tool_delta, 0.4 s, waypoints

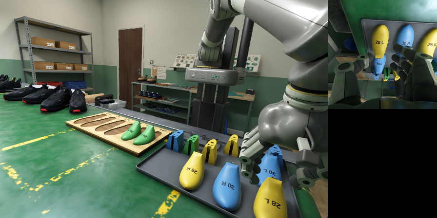R 261 206 291, 16 95 27, -85 -1 53, 51, tips 0 -38 176, 30 37 178, 0 36 178, -30 36 178. Base. Camera 317, 2 26 97, 100 -7 0

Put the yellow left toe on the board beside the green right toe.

R503488503501500501499t500500500i500500500m500500500r500500500 B500500500
